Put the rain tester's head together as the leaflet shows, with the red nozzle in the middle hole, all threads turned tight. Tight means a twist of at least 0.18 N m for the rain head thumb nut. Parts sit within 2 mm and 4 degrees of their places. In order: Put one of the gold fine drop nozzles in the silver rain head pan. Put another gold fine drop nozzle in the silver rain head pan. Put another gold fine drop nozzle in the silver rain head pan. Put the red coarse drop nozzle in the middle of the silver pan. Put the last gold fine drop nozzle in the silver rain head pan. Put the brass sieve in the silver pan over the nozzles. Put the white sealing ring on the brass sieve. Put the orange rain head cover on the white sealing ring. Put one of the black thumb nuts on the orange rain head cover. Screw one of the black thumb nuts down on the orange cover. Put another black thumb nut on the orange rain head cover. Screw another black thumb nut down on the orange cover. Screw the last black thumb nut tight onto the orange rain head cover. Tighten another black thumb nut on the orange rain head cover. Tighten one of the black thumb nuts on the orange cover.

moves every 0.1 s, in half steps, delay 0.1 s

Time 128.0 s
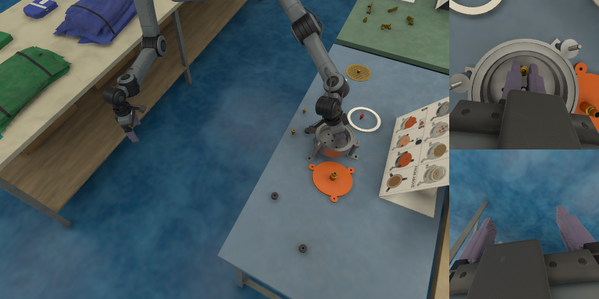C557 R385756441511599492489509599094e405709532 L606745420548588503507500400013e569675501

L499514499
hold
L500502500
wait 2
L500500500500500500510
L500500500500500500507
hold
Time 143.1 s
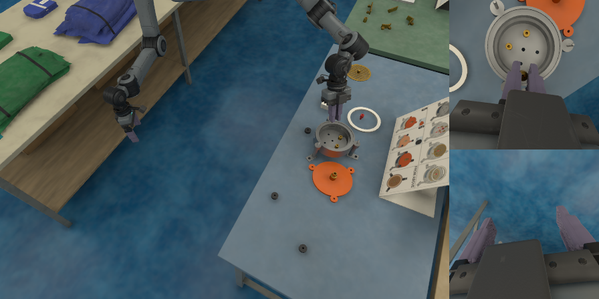C557 R385756441511599492489510599094e405708532 L596728424511591460404500472013e589675525

L499564499
L499538501
hold
hold
hold
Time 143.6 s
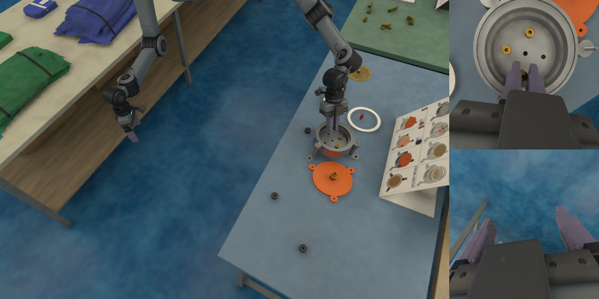C557 R385756441511599492489509599094e405708532 L597739424511591460404499472013e587678527

hold
L499510499501500499500
L499518499
L500520500500500497500
L501518501
L500516500
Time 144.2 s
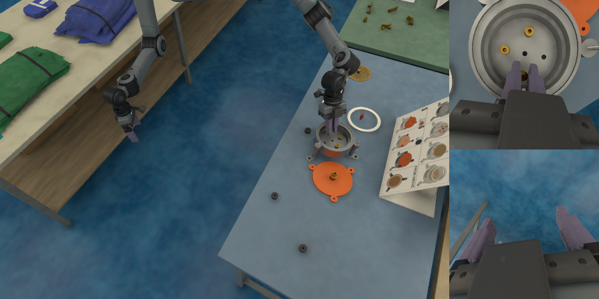C557 R385756441511599492489509599094e405708532 L596743424512591460404501472013e586679527

L500514500
L500514500
L500514500
L500508500
L500502500
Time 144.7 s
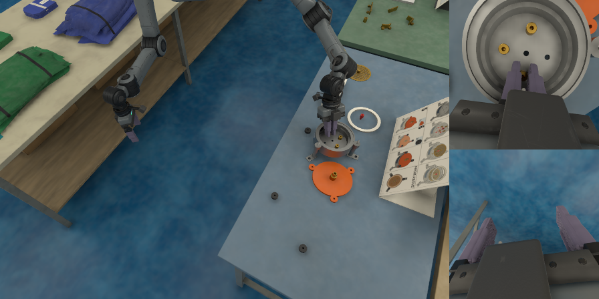C557 R385756441511599492489509599094e405708532 L596747423512591460404501472013e586680527

hold
hold
L500502500500500500510
L500502500500500500507
hold
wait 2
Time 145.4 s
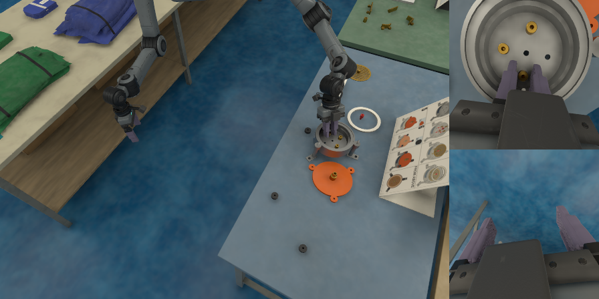C557 R385756441511599492489509599094e405708532 L596747424512591460404501473020e586680527

hold
hold
L500500500
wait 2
L500476500
L503448503
L517430511500498500500
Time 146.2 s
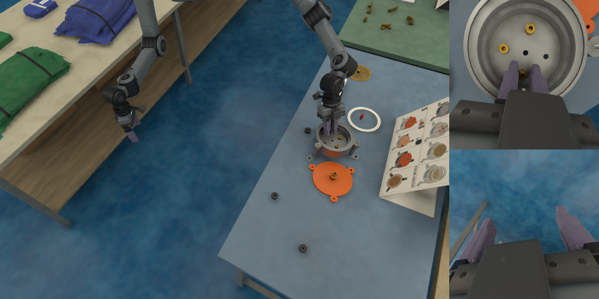C557 R385756441511599492489509599094e405708532 L596741424512591460404501472020e587678527

L533428524500492500504
L552452544500486500500
L569486558500482500507
L576510565499480499500
L578520564497480500503
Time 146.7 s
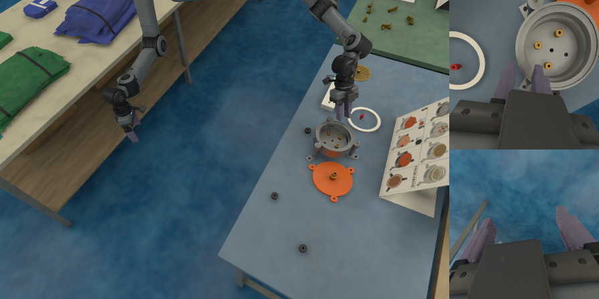C557 R385756441511599492489509599094e405708532 L612732436518590461409501460027e594673538

L578524564497480500500
L576524562496480499503
L575526561496480499500
L572530558496480499500
L552536544499486499500
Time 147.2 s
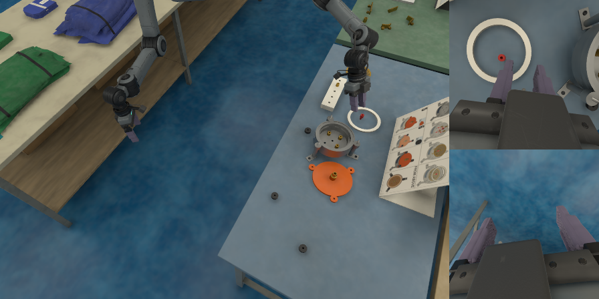C557 R385756441511599492489509599094e405708532 L633739453526589462418500443033e598670553

L530538527499492499500
L514524511
hold
hold
hold
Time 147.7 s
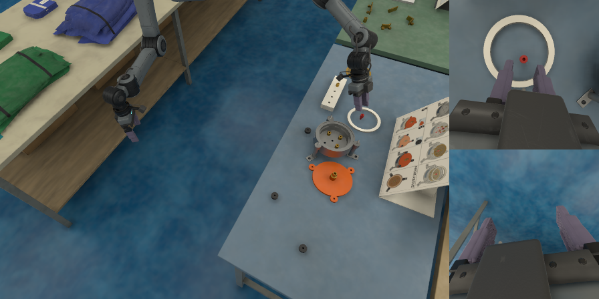C557 R385756441511599492489509599094e405708532 L637744457528588463420500440033e598671555

L503514494
L507528487
L511536483
L511538483
L508530489
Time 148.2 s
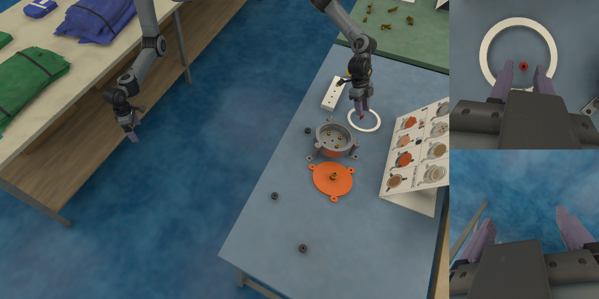C557 R385756441511599492489509599094e405708532 L640752454528589463420500440033e596674550

L507518493
L504510496
hold
hold
L499500501500500500467
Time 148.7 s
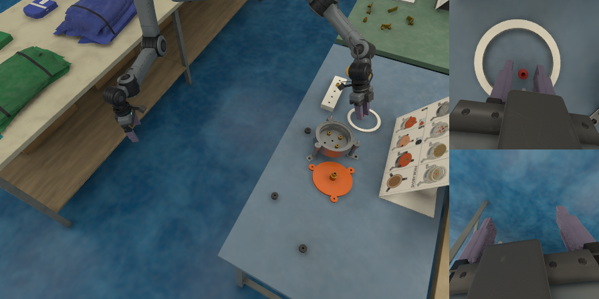C557 R385756441511599492489509599094e405708532 L640755453528588463420500440033e595675548

hold
hold
hold
hold
hold
hold
